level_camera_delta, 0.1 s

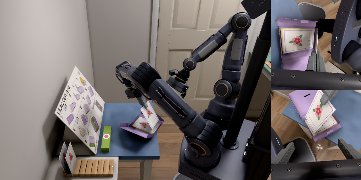R 190 738 999, -46 83 -33, -59 0 81, 110. L 60 743 952, 50 82 -28, 72 -57 -40, 0. Base. Camera 880, 1 56 83, 100 -1 0

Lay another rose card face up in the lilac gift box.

R500500500 L503523498500500499500 B500500500
